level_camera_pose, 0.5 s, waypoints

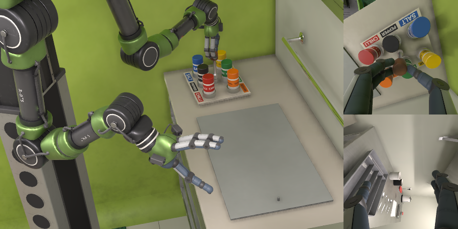R 4 841 999, 91 20 -36, 19 -98 -8, 126, tips 0 -75 146, 12 74 147, -12 74 147. L 55 1098 1994, 0 100 0, 35 0 94, 25, tips 0 21 143, 12 -21 146, -12 -21 146. Base. Camera 1246, -6 57 82, 99 10 0
R501710500591520464519402492126t500500500i500500500m500500500 L514774749500600500535500594025t500500500i500500500m500500500 B500500500

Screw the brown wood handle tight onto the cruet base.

L513775749500600500428500569024t500499499i500500499m500500499
